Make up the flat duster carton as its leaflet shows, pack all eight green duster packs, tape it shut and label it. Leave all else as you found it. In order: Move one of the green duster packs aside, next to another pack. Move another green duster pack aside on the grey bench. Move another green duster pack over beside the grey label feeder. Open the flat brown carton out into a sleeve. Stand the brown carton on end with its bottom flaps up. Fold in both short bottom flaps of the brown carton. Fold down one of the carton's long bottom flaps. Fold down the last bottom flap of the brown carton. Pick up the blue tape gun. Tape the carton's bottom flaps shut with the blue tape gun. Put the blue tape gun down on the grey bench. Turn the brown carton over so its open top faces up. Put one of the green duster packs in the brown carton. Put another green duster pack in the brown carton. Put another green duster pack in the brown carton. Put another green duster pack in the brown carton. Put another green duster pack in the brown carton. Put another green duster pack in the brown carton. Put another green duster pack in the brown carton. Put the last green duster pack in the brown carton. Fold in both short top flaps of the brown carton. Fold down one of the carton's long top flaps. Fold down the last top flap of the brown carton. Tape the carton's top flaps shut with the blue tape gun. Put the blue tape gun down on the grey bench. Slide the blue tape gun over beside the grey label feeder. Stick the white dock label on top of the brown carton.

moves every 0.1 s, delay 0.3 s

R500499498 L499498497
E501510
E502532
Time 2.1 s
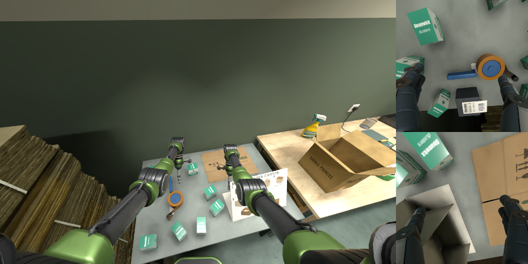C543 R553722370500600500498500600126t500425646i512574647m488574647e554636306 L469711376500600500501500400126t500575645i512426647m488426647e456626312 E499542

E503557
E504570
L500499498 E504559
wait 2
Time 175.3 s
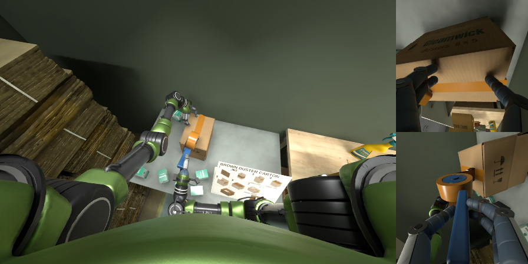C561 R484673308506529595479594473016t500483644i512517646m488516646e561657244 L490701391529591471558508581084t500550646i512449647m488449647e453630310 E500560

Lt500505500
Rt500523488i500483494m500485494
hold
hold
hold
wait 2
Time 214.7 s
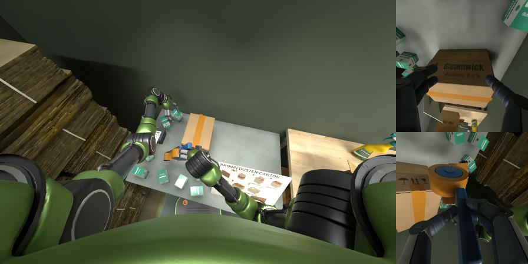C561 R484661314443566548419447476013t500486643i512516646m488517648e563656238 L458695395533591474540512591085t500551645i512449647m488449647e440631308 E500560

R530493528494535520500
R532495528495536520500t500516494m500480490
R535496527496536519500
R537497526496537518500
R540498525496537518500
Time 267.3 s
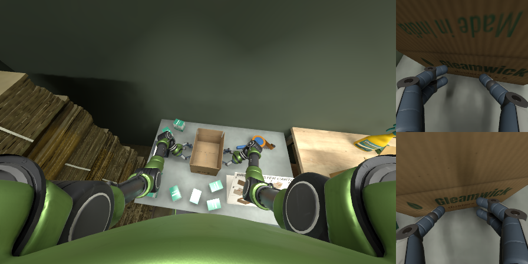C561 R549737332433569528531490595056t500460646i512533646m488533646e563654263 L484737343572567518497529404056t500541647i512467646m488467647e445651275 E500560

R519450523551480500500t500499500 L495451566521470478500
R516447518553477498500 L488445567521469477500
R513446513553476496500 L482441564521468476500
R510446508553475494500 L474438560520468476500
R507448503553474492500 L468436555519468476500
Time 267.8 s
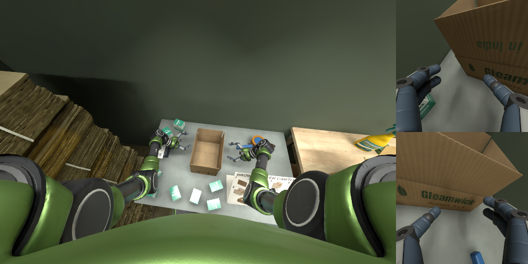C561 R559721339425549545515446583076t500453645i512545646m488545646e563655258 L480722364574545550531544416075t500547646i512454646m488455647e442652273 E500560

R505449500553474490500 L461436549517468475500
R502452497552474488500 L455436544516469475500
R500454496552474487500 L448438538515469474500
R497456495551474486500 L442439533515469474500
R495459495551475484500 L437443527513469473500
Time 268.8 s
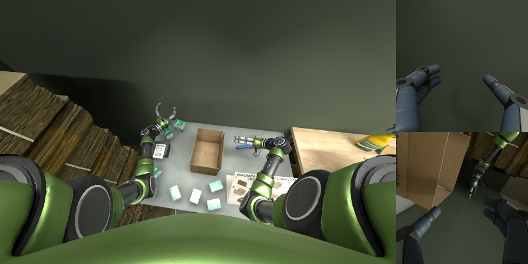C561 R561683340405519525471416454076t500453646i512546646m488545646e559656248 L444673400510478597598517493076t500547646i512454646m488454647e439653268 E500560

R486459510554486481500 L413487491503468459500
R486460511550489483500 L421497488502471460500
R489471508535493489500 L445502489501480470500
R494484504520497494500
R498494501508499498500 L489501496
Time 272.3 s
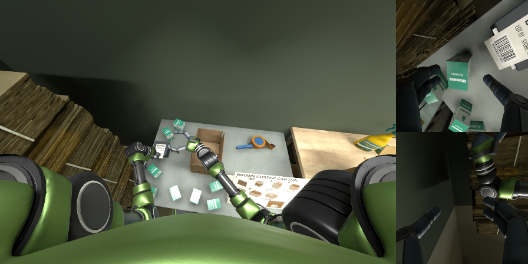C561 R465668332403503525475499403076t500453646i512546646m488546646e564655231 L420725317486597479570525567076t500547646i512454646m488454647e448656237 E500560

R488554433496483459500
R503557436504480453500
R517556442511477450500
R528554446515474449500 L500499499
R537548450516472449500
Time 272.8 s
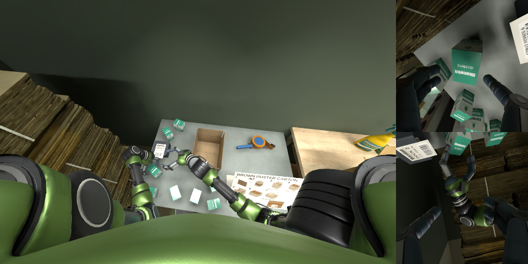C561 R455685311408538507487488402076t500453646i512546646m488546646e568655233 L421730309500595469567523571076t500547646i512454646m488454647e448656238 E500560

R543543453517470449500
R547538456517468451500
R548535458517466452500
R548532459516463454500
R546531461515460456500
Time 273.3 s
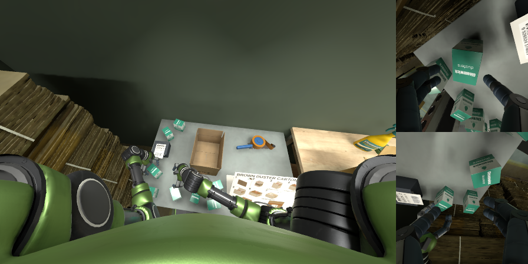C561 R466707290453588495519505402076t500453646i512546646m488546646e572655236 L421730309500595469567523571076t500547646i512454646m488454647e448656239 E500560

R544531462513457459500
R540531465512457462500
R533529469509460468500
R526524476507467475500
R516516485503479485500
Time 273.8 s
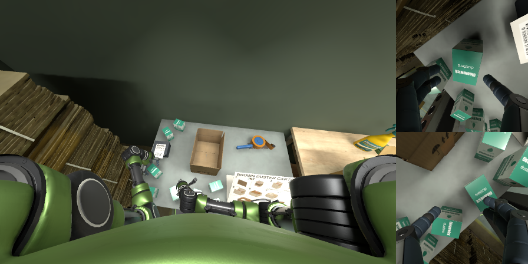C561 R487722273518598512570496429076t500453646i512546646m488546646e574655241 L421730309500595469567523571076t500547646i512454646m488454647e448656239 E500560

hold
hold
hold
hold
R500500499500500500500
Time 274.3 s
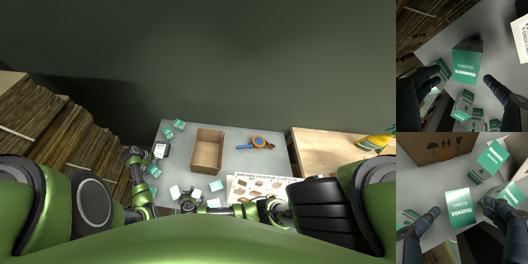C561 R495729266536589528587478456076t500453646i512546646m488546646e574655245 L421729309500595469567523571076t500547646i512454646m488454647e448656239 E500560

hold
R500505499
R500520500500499500500
R500534500t500505500i500495500m500495500
R500537500
R501530499t500505500i500495500m500495500
R501518499t500505500i500495500m500495500
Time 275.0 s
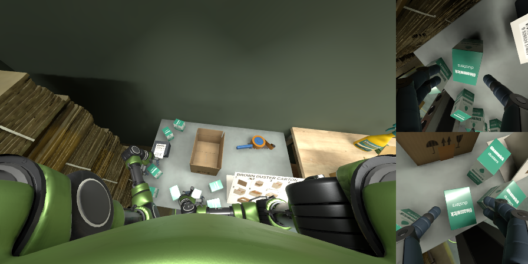C561 R495731266536589528587478457076t500453646i512546646m488546646e574655245 L421729309500595469567523571076t500547646i512454646m488454647e448656239 E500560

Rt500505500i500495500m500495500
Rt500505500i500495500m500495500
Rt500505500i500495500m500495500
Rt500505500i500495500m500495500
R500498499t500501500i500495500m500495500
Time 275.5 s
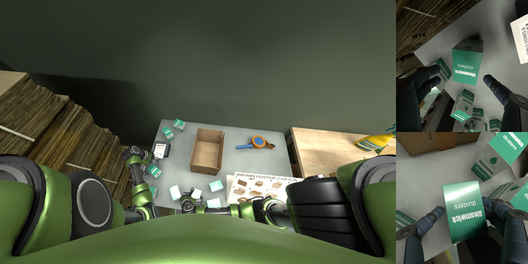C561 R496742266536589529588478458062t500460646i512539646m488539646e570655244 L421730309500595469567523571076t500547646i512454646m488454647e448656239 E500560

R500492499t500503500i500498500m500499500
R500483499t500506499i500497500m500497500
R500472499t500511498i500495499m500495499
R498461502501503502500t500510498m500494499 L501505499
R493448511501514509500t500510498i500493499m500492499 L501521499
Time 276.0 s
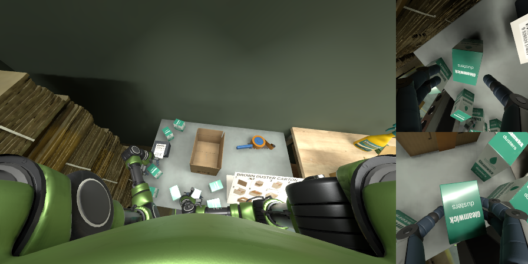C561 R496741266536589529588478458055t500463646i512535647m488535647e571655244 L421730309500595469567523571076t500547646i512454646m488454647e448656239 E500560

R487438521501526517500i500492499 L501534499t500495500i500505500m500505500
R481432530501536525500 L501536499
R477430536500542530500 L500529500i500505500m500505500
R475432541500544533500 L500518499t500495500i500505500m500505500
R475435544499544535500 Lt500495500i500505500m500505500
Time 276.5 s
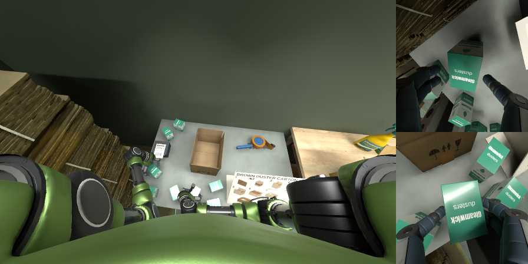C561 R493726269532591525584485448053t500465645i512535647m488535647e575655244 L421734309500595469567523571074t500547646i512455646m488455647e448656240 E500560

R476438548500543536500 Lt500495500i500505500m500505500
R479440552500542537500 Lt500495500i500505500m500505500
R482443557500541538500 Lt500495500i500505500m500505500
R487445561500541539500 L501497500t500499500i500505500m500505500
R494448565500541539500 L501491500t500498500i500501500m500501500
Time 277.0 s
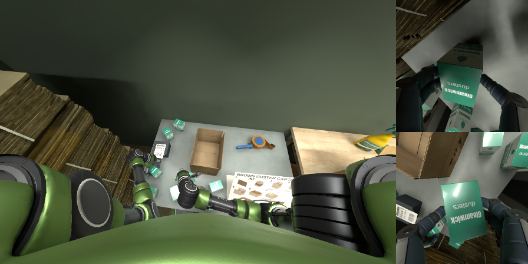C561 R482698286496599513535514407053t500465645i512535647m488535647e574655239 L421742309500595469567523571058t500538646i512463646m488463647e447657241 E500560

R502450568500541539500 L500483500t500494499i500503500m500503500
R512454571500541538500 L500472499t500490498i500505499m500505499
R521459572500540537500 L506463500500504501500t500490498m500506499
R531465571501540536500 L523457504502514504500t500490498i500507499m500508499
R540471569501539534500 L542454508504525508500i500508499
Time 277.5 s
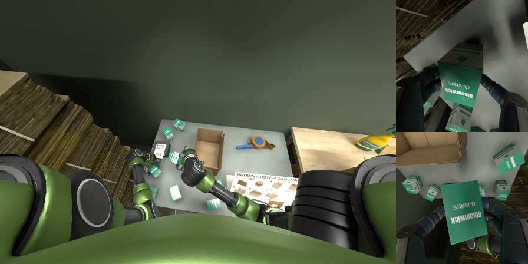C561 R477679308460588524478516404053t500465645i512535647m488535647e568655237 L421740309500595469567523571055t500537646i512465647m488465647e447657241 E500560

R550478566500539532500 L557451510506534511500
R559486561499538531500 L564447509507537512500
R566494555499538529500 L566444508509537513500
R571501548498537526500 L566441507510536513500
R575508541498536524500 L565440506512533513500
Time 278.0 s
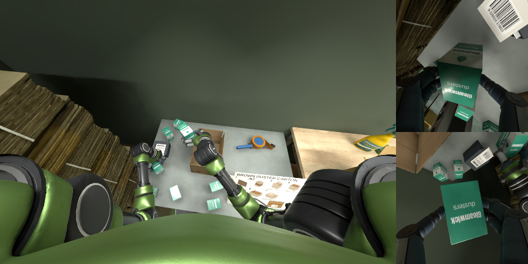C561 R491664340442561554426489433053t500465645i512535647m488535647e563656236 L433722312484596475581527552052t500535645i512466647m488466647e448656234 E500560

R578514533497536522500 L564439505513529513500
R580520525496535521500 L564439505515525512500
R581525517495534520500 L565440506516521510500
R581529509495533519500 L567442506517517509500
R580533501494533517500 L570445507517512507500
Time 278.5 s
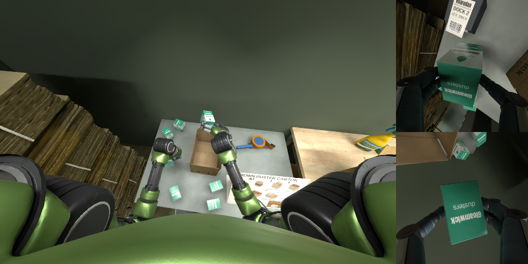C561 R519665359456545578413458475052t500465645i512535647m488535647e560656234 L457700316461592502591539517052t500535645i512466647m488466647e442655229 E500560

R579536493493533516500 L573451507516508506500
R577539486493532516500 L577460509514504505500
R574541479493532515500 L580475511509502506500
R570543473492531515500 L578491512505500507500
R566545466491531514500 L566508510499500509500
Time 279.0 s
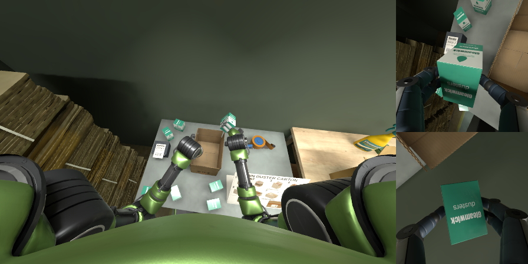C561 R551677362483544588424437517052t500465645i512535647m488535647e557656231 L484678320453583530588547509052t500535645i512466647m488466647e441656240 E500560

R560544463491529514500 L548518507495501509500
R549539463492526512500 L528516503495501507500
R537531467494521509500
R521519477496514506500
L499501499
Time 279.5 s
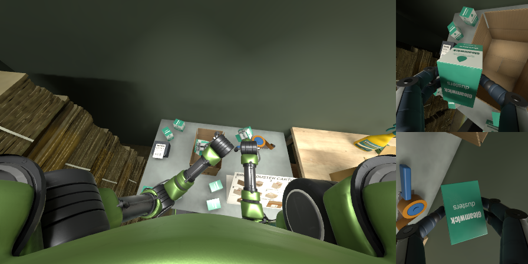C561 R578695351509552585452428550052t500465645i512535647m488535647e553655227 L509677324444576533582556509052t500535645i512466647m488466647e459655255 E500560

hold
hold
hold
hold
hold
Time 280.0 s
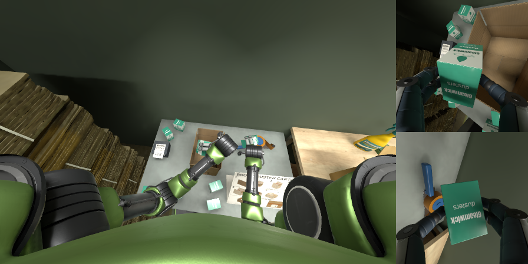C561 R586701344518557580466427560052t500465645i512535647m488535647e551655225 L512679324443575532581558508052t500535645i512466647m488466647e463654257 E500560

R499499499
R498499499 L498499498
R498499500
L498500498
hold
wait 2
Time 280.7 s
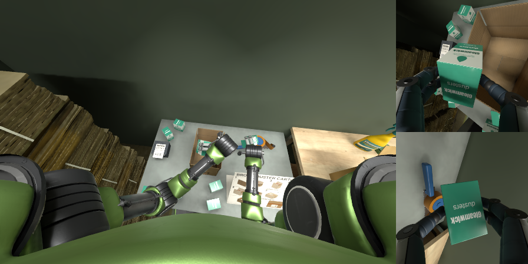C561 R586702344518557580466427560052t500465645i512535647m488535647e551655225 L512679324443576532581558508052t500535645i512466647m488466647e463654257 E500560

L496520498490500498500
L493542497480500497500
L490560496472500495500
L490567496469500495500
L490569495470500495500
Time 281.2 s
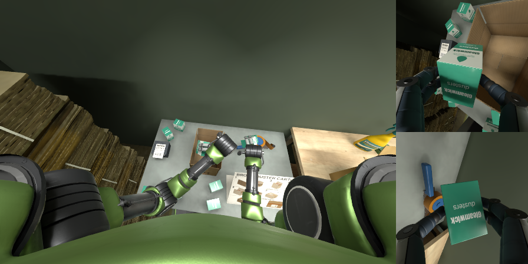C561 R586702344518557580466427560052t500465645i512535647m488535647e551655225 L511680324443576531581558507052t500535645i512466647m488466647e462654257 E500560

L490568495473500495500
L490565495480500496500
L492560495488500497500
L492558495494500498500
L493555496
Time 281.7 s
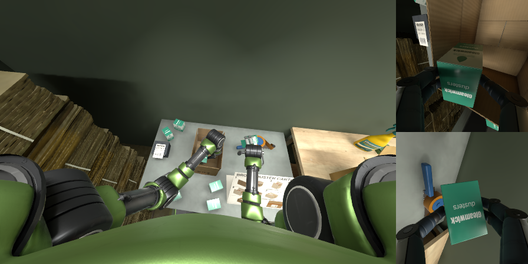C561 R586702344518557580466427560052t500465645i512535647m488535647e551655225 L508709322448585496584551483052t500535645i512466647m488466647e463653263 E500560

L492551496
L492546495
L491536492
L490525490t500494499i500506499m500506499
L492514491t500498500i500502500m500502500
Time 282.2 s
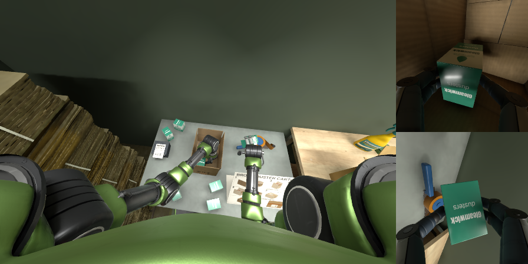C561 R586702344518557580466427560052t500465645i512535647m488535647e551655225 L505731321449585489585548479052t500535645i512466647m488466647e464652267 E500560

Lt500501500i500499500m500499500
Lt500502500i500498500m500498500
Lt500503500i500497500m500497500
Lt500504500i500496500m500496500
L499500499
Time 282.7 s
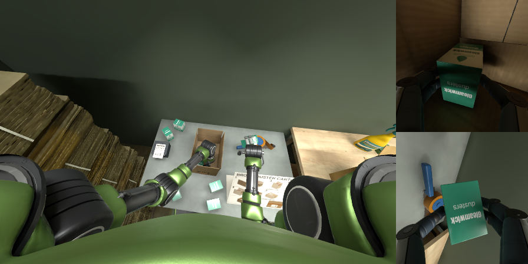C561 R586702344518557580466427560052t500465645i512535647m488535647e551655225 L502739318450586490585548479055t500537645i512464647m488465647e463652266 E500560

hold
hold
hold
L500497499
L503487499
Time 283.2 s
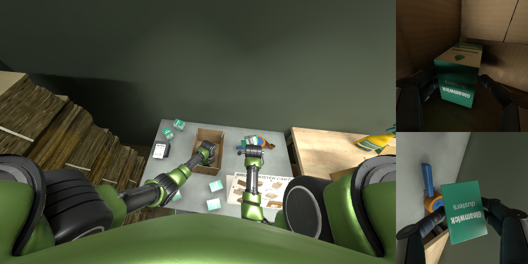C561 R586702344518557580466427560052t500465645i512535647m488535647e551655225 L502740318450586490585548479063t500541645i512461647m488461647e463652266 E500560

L506475499
Rt500508499 L508460501
L509448503
L509438507501500500500
L509432509504500501500
L509427509511500502500
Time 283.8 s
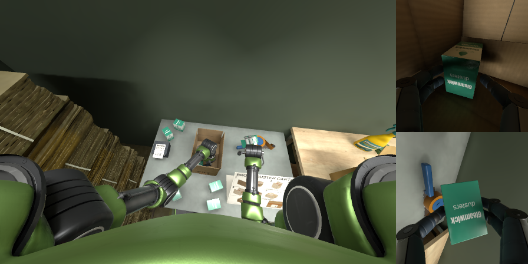C561 R586702344518557580466427560052t500465645i512535647m488535647e551655225 L504734318450586490586548479063t500541645i512460647m488460647e462653265 E500560

R497497500501501501500 L508427510519499503500t500504500i500496500m500496500
R484486505504508508500 L501438526523492502500t500505500i500495500m500494500
R468474512507517516500 L492450546523485499500i500495500m500495500
R451462518510527524500 L481461564523481497500
R441457521510534529500 L472466575522480496500
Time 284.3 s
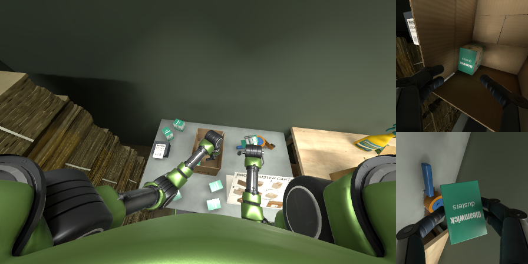C561 R586702344518557580466427560053t500464645i512534647m488534647e551655225 L508708322449586498585550484064t500542645i512460647m488460647e462653262 E500560

R437457519510539530500 L464470578522481496500
R437460514509541529500 L457475577521484496500
R438466509508543527500 L449482574519488497500
R440472504508544526500 L443491570517492498500
R440479501507546526500 L438506563513498499500
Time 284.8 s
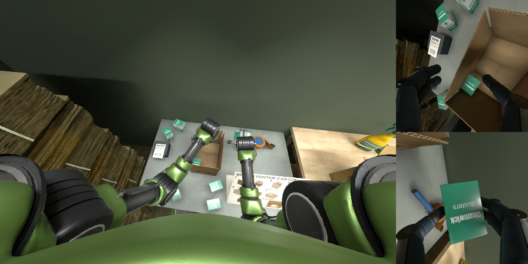C561 R569689351530555578510417554053t500464645i512534647m488534647e555656231 L501691346450586512586547519073t500546645i512455647m488455647e462652268 E500560

R440486500506547526500 L435522556510502498500
R437495498505548527500 L435541546506505495500
R435502496504548527500 L437554537505506492500
R439507495503544526500 L438564526504504488500
R447510494502537523500 L438568517505499484500
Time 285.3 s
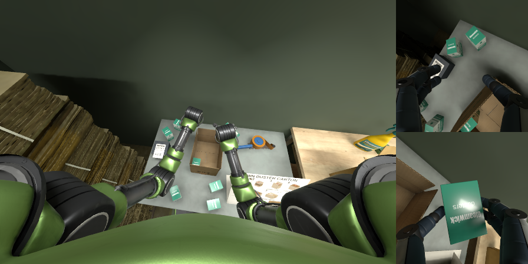C561 R547678353552562559563426522053t500464645i512534647m488534647e554657246 L480689373451584525585538537073t500546645i512455647m488455647e458650275 E500560

R464508495501524516500 L435567510507491481500
R480505496500513509500 L432562506509484480500
L435550503510479481500
L442538501509479485500
L460523499506484490500
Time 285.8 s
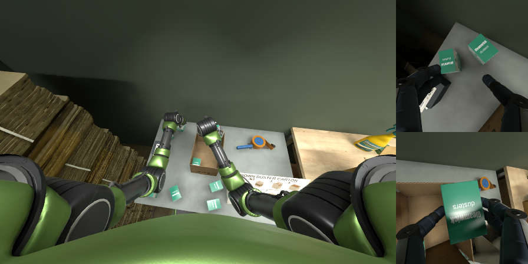C561 R525681351555577531584450478053t500464645i512534647m488534647e548655257 L457713385466589531590522537073t500546645i512455647m488455647e449651275 E500560

R501499499
hold
hold
hold
hold
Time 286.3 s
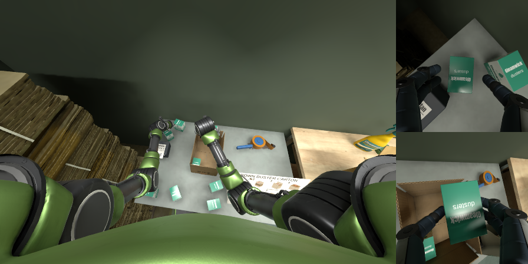C561 R523682351554579529584452474053t500464645i512534647m488534647e548655258 L437727386476591533581500558073t500546645i512455647m488455647e443651275 E500560

hold
hold
R501499499 L502499499
R502500499
L502499500
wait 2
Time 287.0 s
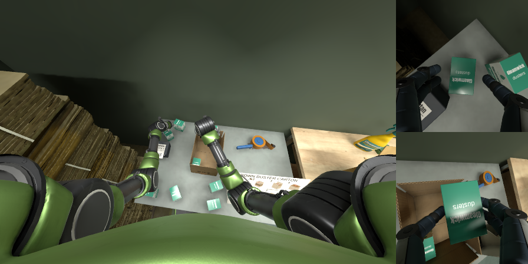C561 R523682351554579529584452474053t500464645i512534647m488534647e548655258 L436728386476591533581500559073t500546645i512455647m488455647e443651274 E500560

L501499499
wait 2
R503520502501500500500 L501516499
R506541505 L501532499t500495500i500504500m500504500
R508559508501500501500 L501538499i500505500m500505500
R508565509 L500532499t500495500i500505500
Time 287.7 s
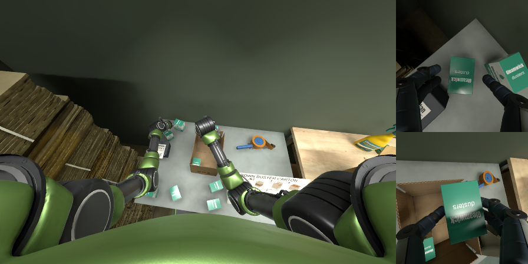C561 R523682351554579529584453474053t500464645i512534647m488534647e548655258 L437728386476591533581500559073t500546645i512455647m488455647e443651275 E500560

R508567508502499501500 L500519499t500495500i500505500m500505500
R508566506 Lt500495500i500505500m500505500
R508562504 Lt500495500i500505500m500505500
R507558503 Lt500495500i500505500m500505500
R507555502 Lt500495500i500505500m500505500
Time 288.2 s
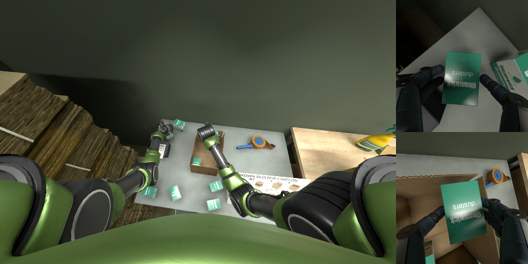C561 R526705355553579530584453473053t500464645i512534647m488534647e549656255 L437740386476591533581500559061t500539645i512461647m488461647e442649280 E500560

R506553502 L500498499t500500501i500505500m500505500
R507549502 L500492500t500498500i500502500m500502500
R507544503 L500485499t500494499i500503499m500504499
R509533505 L500474499t500489498i500505499m500505499
R509523507t500507499i500495499m500494499 L501463499500501500500m500506499
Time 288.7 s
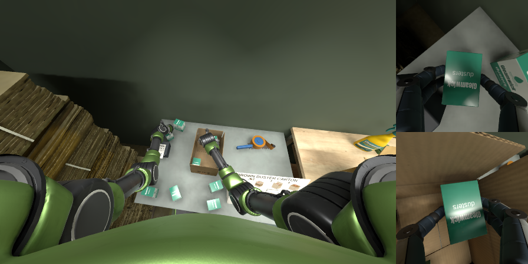C561 R529726356553579531584453473053t500464645i512534647m488534647e549655258 L437740386476591533581500559053t500536646i512466647m488465647e442649281 E500560

R508513506t500502500i500498500m500498500 L505448500500507502500t500490498i500507499m500508499
Rt500499500i500501500m500501500 L509435502500513505500i500508499
Rt500498500i500502500m500502500 L513425499499517507500
R500498499t500497500i500503500m500503500 L514419496498518508500
R498488500t500496500i500504500m500504500 L513417489497515509500
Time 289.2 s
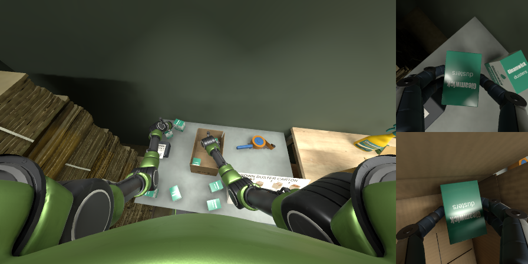C561 R532739359553579531585454474054t500464645i512535647m488534647e548654262 L437727386477591534583500556051t500534645i512466647m488466647e442651276 E500560

R494476500i500503500 L512416483496512509500
R492461497 L510417475495507509500
R491450494 L509419469494503509500
R490440490 L507421463494498509500
R490434487 L506424460494494508500
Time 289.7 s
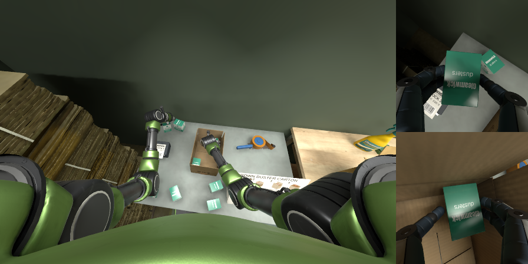C561 R531735359553579531585454474062t500460645i512539647m488539647e548654262 L442696384474589537592511537050t500534645i512466647m488466647e444653271 E500560

R491428486 L505434461495491506500
R491427487500500500500t500496500i500504500m500504500 L504446465496491504500
R487431494501495503500t500494500i500507500m500507500 L503465476498493503500
R483440505502493506500m500506500
R486454523503501512500 L501492494
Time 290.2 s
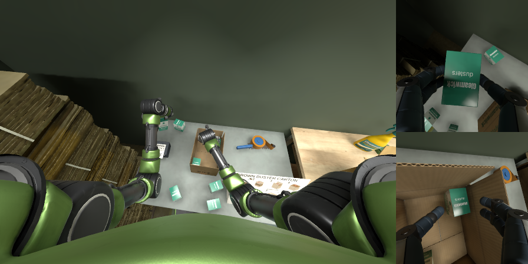C561 R527711356552579531585454474063t500459645i512539647m488540647e550656256 L444667370464588529589523540050t500534645i512466647m488466647e446653270 E500560

R491468539502515516500 L501497498499499500500
R498482549499527518500t500499500
R501493551496534517500
R502498544493532513500
R500500534491526509500
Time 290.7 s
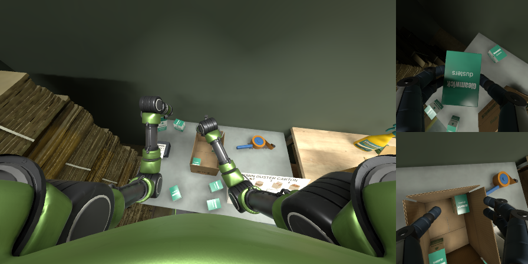C561 R522692363543585532589466469075t500453645i512546647m488546647e548655260 L445661366461588526586526544050t500534645i512466647m488466647e447653271 E500560

R499499520493516505500
hold
hold
R501499500
hold
